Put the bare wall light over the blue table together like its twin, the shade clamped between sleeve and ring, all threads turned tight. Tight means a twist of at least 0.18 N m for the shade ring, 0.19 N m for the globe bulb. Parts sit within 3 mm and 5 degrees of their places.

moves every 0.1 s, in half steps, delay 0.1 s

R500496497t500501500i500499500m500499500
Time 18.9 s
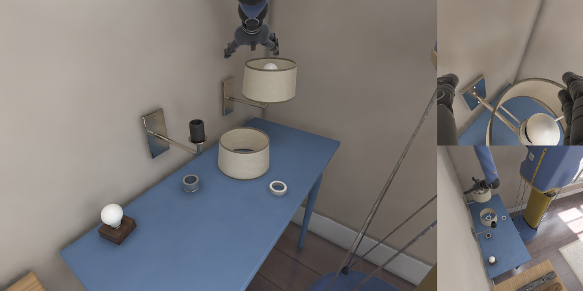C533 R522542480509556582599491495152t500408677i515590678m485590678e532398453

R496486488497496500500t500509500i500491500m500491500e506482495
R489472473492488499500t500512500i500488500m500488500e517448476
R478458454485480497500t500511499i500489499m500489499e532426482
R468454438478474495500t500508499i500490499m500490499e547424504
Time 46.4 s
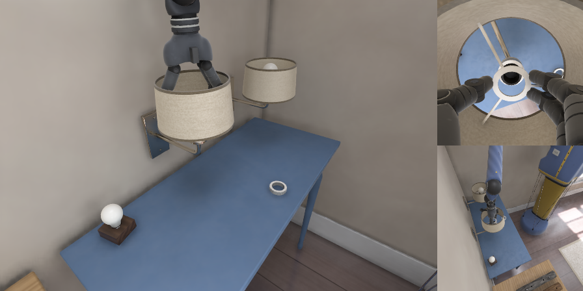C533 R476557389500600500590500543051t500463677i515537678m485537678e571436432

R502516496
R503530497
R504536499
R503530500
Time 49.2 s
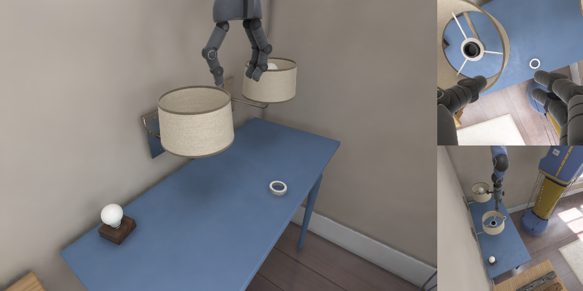C533 R509538394499600501590501544070t500453676i515546678m485546678e592416457

R611518511e550512565
R610526512500498497500e548514559
R604540511
R580562507
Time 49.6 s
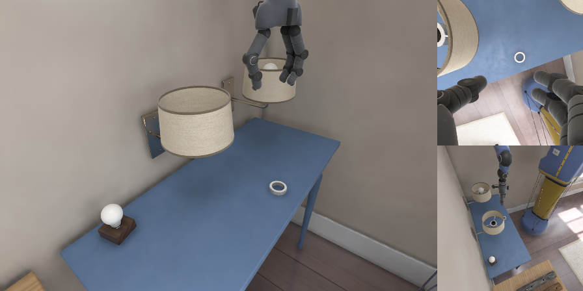C533 R532544397499600500589501546070t500453676i515546678m485546678e602418469

R554584503e507570531
R528600500
R512608498499498498500
R503610497500498500500
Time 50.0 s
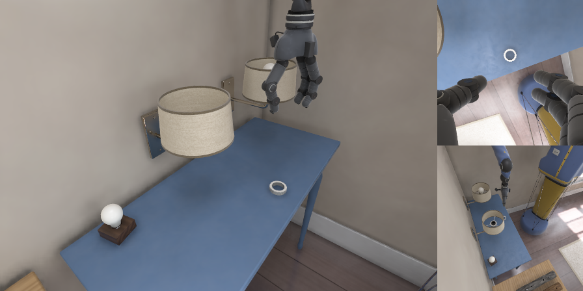C533 R539564398500600500589500546070t500453676i515546678m485546678e601433473

R503608497
R503608497e481570489
R503608497e483570488
R503608497500498503500e484572490
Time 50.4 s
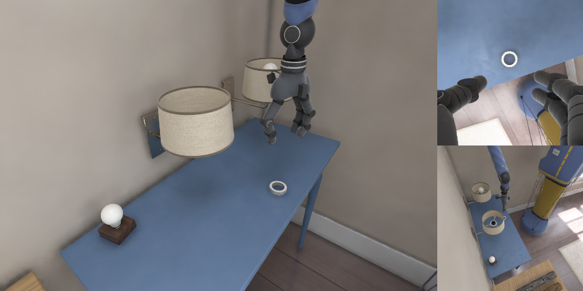C533 R539588397501600500589499546070t500453676i515546678m485546678e597447470

R502608499e486574488
R502608499e487572484
R503608497e487576484
R502584499
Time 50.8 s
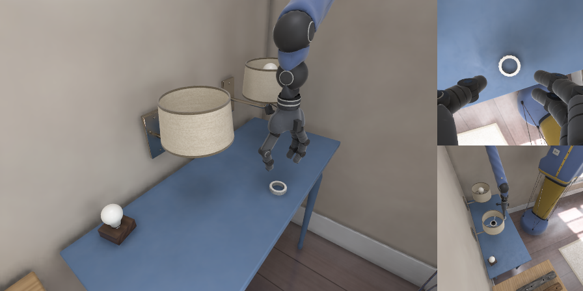C533 R539608398501600500588499547070t500453676i515546678m485546678e594459468

R503568497
R499530498
hold
R503498497
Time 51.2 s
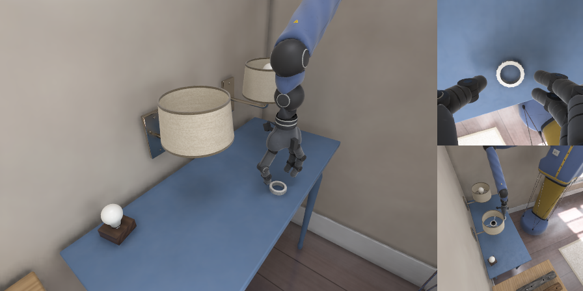C533 R539620397500600500588500547070t500453676i515546678m485546678e592468465

R503496497500498500500
hold
hold
R500516497t500502500i500498500m500498500
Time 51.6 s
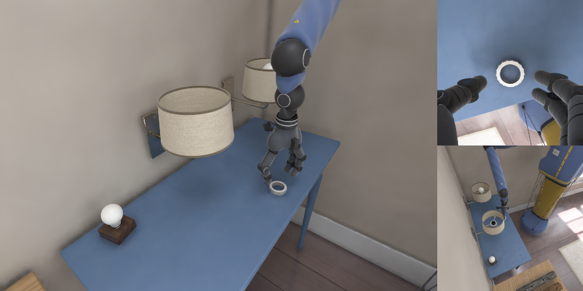C533 R539620397500600500588500548070t500453676i515546678m485546678e592468465

R500534497t500504500i500497500m500497500
R502540496t500502500i500498500m500498500
R500534497t500505499i500496499m500496499
R503530497t500499500i500500499m500499500
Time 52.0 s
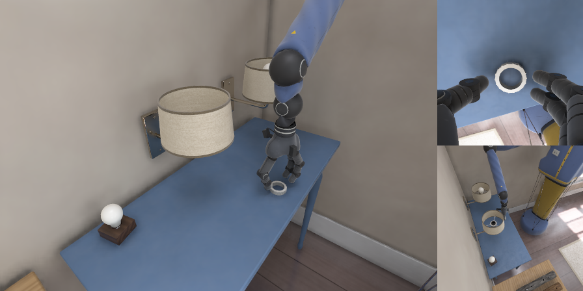C533 R539628397500600500588500548065t500456676i515543678m485543678e591474463

R502524499t500499500
R500512497m500501500
Rm500501500
hold
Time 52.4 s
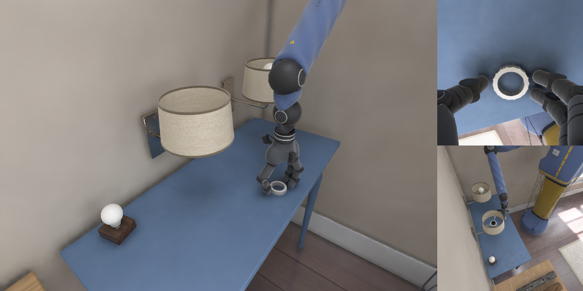C533 R539632397500600500588500548066t500455676i515544678m485543678e591476462

Rt500504500i500496500m500496500
Rt500512500i500489500m500488500
Ri500489500
Rt500512500i500489500m500488500
R502498499t500501500i500499500m500500499
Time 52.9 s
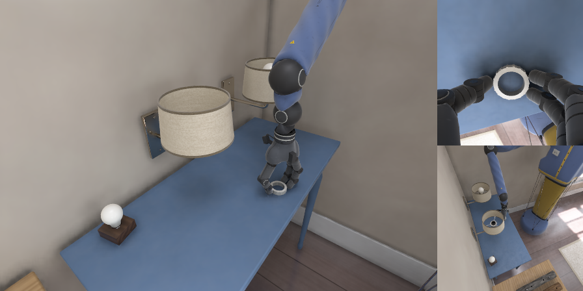C533 R539632397500600500588500548050t500463676i515536678m485535678e591476463

Rt500506498i500497499m500497499
Rt500511497i500493498m500493498
Rt500512497i500492498m500492498
Rt500513497i500489498m500490498
Rm500490498
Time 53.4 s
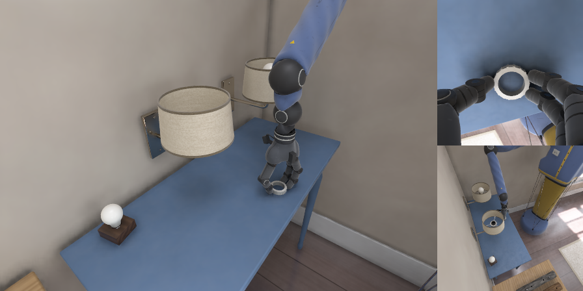C533 R539632397500600500588500548048t500465676i515536678m485534678e591476463

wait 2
R502470499
R500438497500498500500e504462512
R500406497500488500500e505436516
R500392497500476500500e504422515
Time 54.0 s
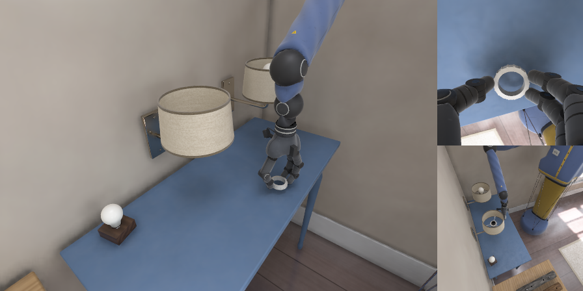C533 R539624397500600500587500549048t500465676i515536678m485534678e592472464

R502384499500468500500e503416513
R502382499502466499500
R502382499500466497500
R499380498500466497500
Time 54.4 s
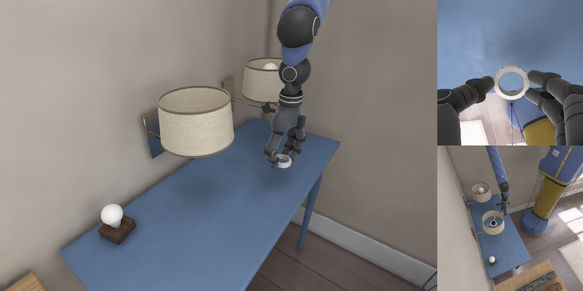C533 R539600397499600500574501567048t500465676i515536678m485534678e594455468

R500384497500466497500e512416506
R500382497502466499500
R496382495500466500500
R492386496500466497500
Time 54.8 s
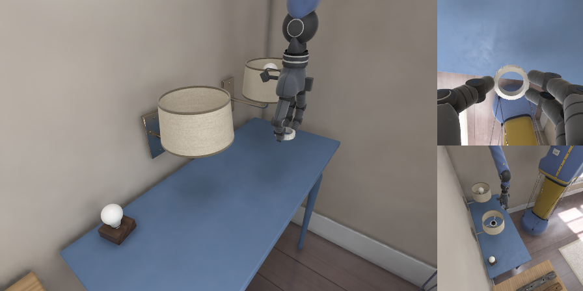C533 R539573397499600500553500585048t500465676i515536678m485534678e598433470

R478386495500466497500e510426490
R462390492500466497500e501428479
R443400487499466498500e492436468
R427412486500466500500
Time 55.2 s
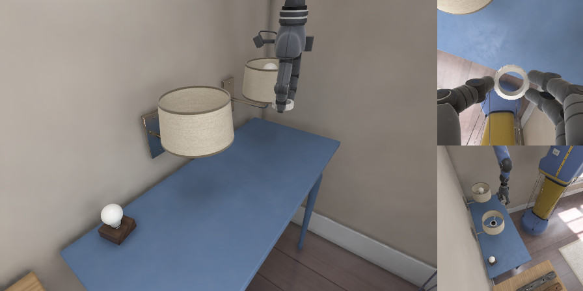C533 R533553396500600500533500594048t500465676i515536678m485534678e600421468

R413428485500466500500
R402442484500466500500
R397456483500468500500
R394464483501468502500
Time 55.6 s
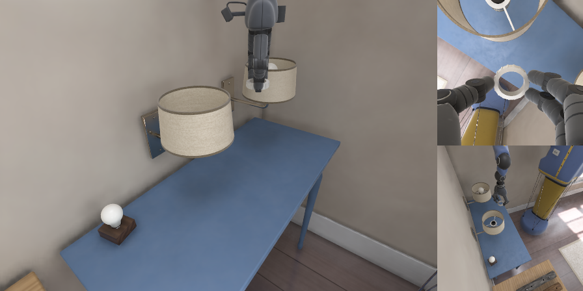C533 R514540394500600499509501600048t500465676i515536678m485534678e595411458

R393472481501466502500
R395482482501466502500e444498411
R404502482501470502500
R415522486501472502500
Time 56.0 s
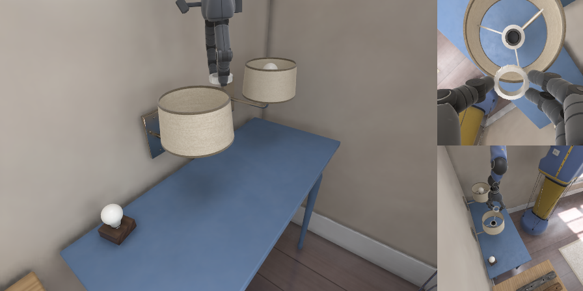C533 R489536390501600500482501598048t500465676i515536678m485534678e581409437

R437542489500476503500
R458554493501478504500
R476562496501480504500
R489564496501480502500
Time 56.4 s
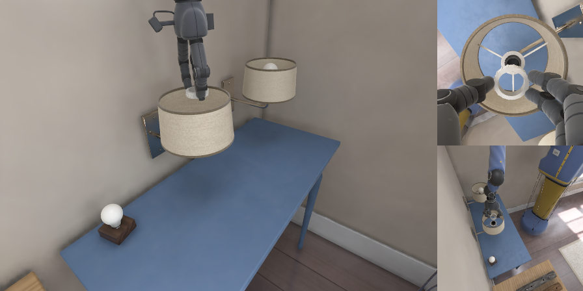C533 R478546389501600500465500594048t500465676i515536678m485534678e574417427

R496562498501484502500
R500554497501490502500
R502532496500496503500
hold
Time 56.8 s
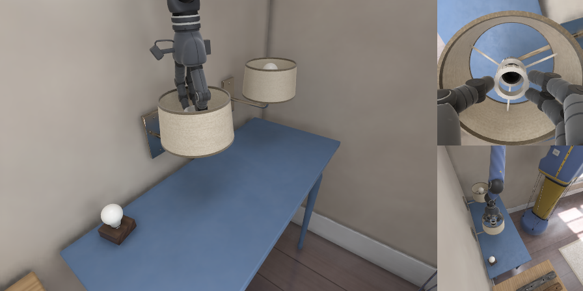C533 R477558389501600500458500591048t500465676i515536678m485534678e571423425

hold
hold
R500510500
R500524503
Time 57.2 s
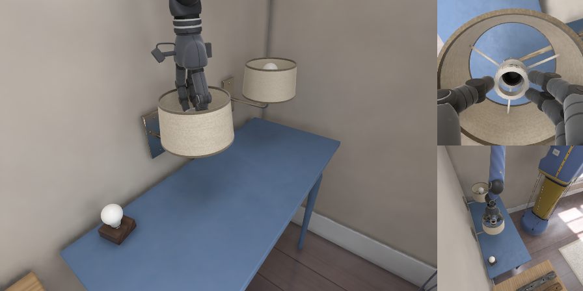C533 R477558389500600500458500591048t500465676i515536678m485534678e571424426

R501528502
R502518499500504500500
R502508496501522502500
R500500497501548502500
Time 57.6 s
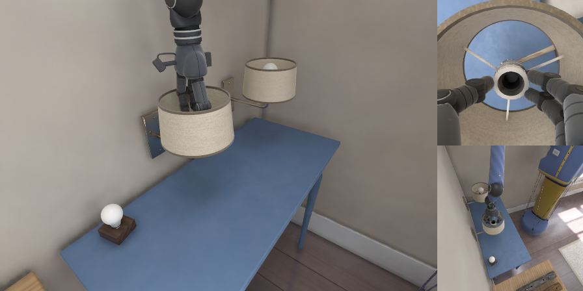C533 R477563389500600500460500592047t500464676i515535678m485533677e571427426

R500500497500576500500
R499500498500598500500
R499500498500608500500
R499500498500612500500
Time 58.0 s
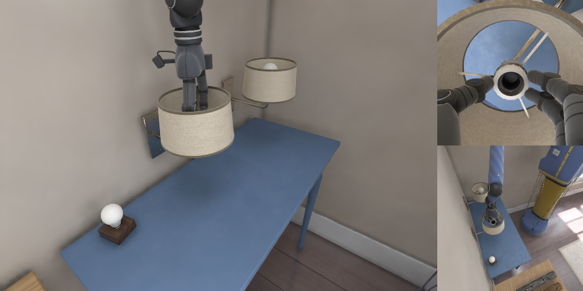C533 R477563389499600500526500596048t500464676i515535678m485534678e571435430

R499500498500612500500
R497500500500610500500
R497500500500608500500
R498500501500608500500
